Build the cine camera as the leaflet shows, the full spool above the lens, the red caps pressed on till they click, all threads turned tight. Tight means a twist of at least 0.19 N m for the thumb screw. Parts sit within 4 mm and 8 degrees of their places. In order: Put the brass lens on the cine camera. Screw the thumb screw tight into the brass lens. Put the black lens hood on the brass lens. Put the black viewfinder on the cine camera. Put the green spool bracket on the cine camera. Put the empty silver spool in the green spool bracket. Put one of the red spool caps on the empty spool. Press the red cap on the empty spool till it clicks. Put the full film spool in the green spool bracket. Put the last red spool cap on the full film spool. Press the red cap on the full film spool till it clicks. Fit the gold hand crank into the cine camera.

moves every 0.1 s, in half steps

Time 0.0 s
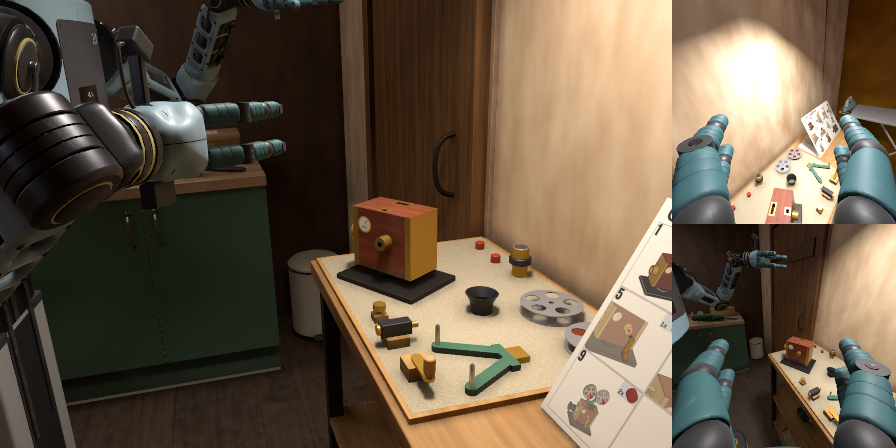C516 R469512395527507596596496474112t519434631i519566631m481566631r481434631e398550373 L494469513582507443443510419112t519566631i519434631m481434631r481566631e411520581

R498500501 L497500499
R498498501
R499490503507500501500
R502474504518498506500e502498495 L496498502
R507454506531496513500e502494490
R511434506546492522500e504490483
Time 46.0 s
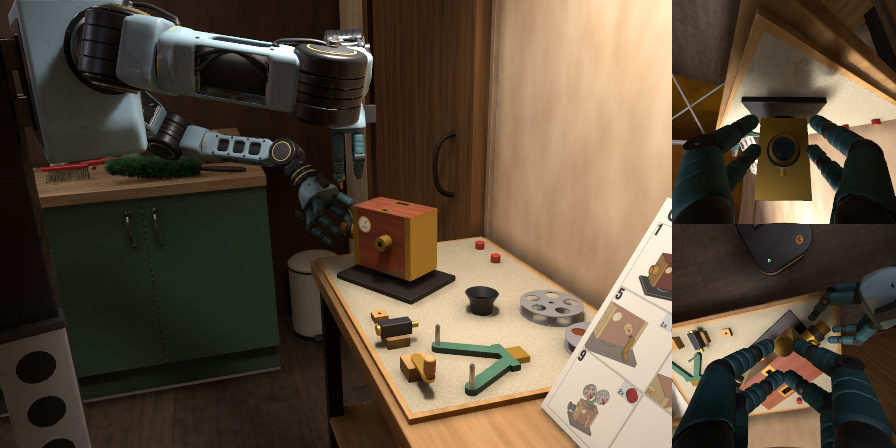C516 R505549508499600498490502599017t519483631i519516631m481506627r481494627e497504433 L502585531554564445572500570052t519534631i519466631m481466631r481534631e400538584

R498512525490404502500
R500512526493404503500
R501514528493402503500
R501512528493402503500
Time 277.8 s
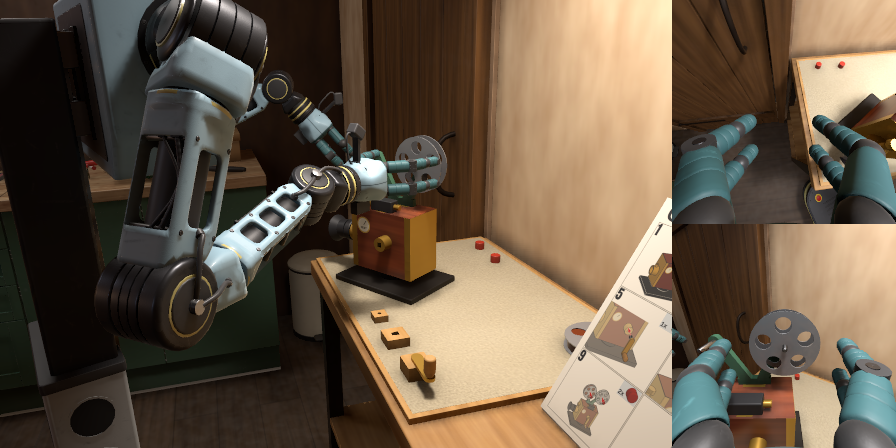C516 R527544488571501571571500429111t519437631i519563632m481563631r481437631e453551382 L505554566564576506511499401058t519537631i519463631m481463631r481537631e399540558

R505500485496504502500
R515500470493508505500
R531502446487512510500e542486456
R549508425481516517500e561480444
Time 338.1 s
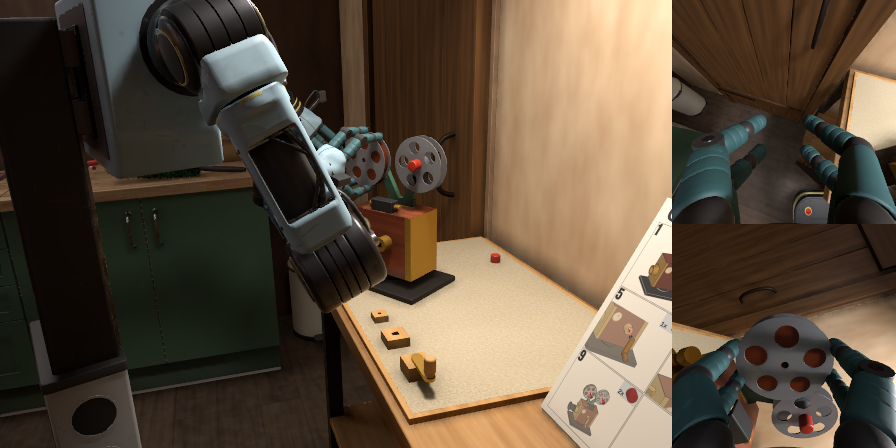C516 R513545513571501570519404482087t519450631i519552632m481553631r481450632e498551402 L495554584555577533552499415037t519527631i519474631m481474631r481526631e391532563

R510498509499500503500
R510498509
R509498507498500501500i501482501m501481501r501515500
R509498507498500501500
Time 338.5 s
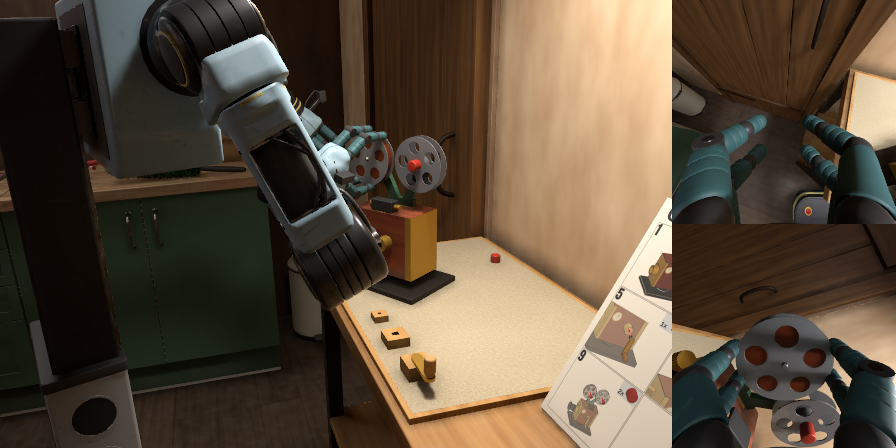C516 R515544515571502570520404482087t519449631i519552632m481553631r481450632e499551404 L495554583555577533552499415037t519527631i519474631m481474631r481526631e391532563

R509498507
R509498507499502503500
R509498505i501482501m501482501r501515501
Ri501482501m501482501r501515501
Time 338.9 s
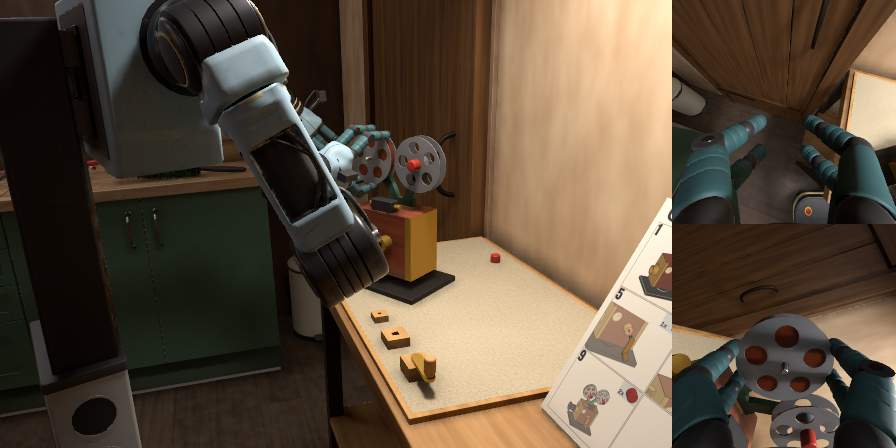C516 R516544516572503570521404483087t519450631i519552632m481553631r481450631e499551405 L495554583555577533552499415037t519527631i519474631m481474631r481526631e391532563

R502498499500500500500i501482501m501481501r501515501
R498500496501498497500i501482501m501481501r501515501
R498500494503498497500i501482501m501481501r501515501
R495500493505498496500i501482501m501482501r501515501
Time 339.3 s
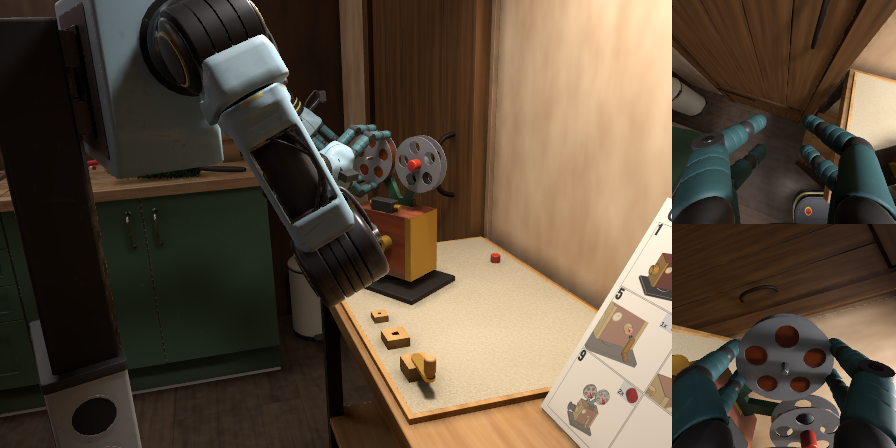C516 R516544516571503570520404483087t519450631i519552632m481553631r481450631e499551405 L495554583555577533552499415037t519527631i519474631m481474631r481526631e391532563

R495500493505498496500i501482501m501482501r501515501
R495500493i501482501m501481501r501515501
Ri501482501m501481501r501515501
R498500494502500499500i501482501m501482501r501515501
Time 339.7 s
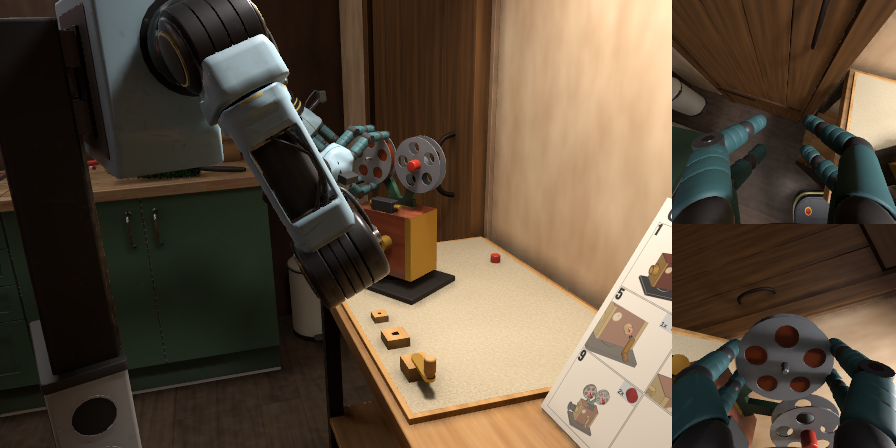C516 R516545516571500571519404481087t519450631i519552632m481553631r481450632e499551404 L495554583555577533552499415037t519527631i519474631m481474631r481526631e391532563

Ri501482501m501482501r501515501
Ri501482501m501481501r501515501
Ri501482501m501481501r501515501
Ri501482501m501482501r501515501
Ri501482501m501482501r501515501
R499498498i501482500m501482501r501515500
Rt500507501i501491501m501491501r501507501
Rt500499500i500501500m500499500r500500501
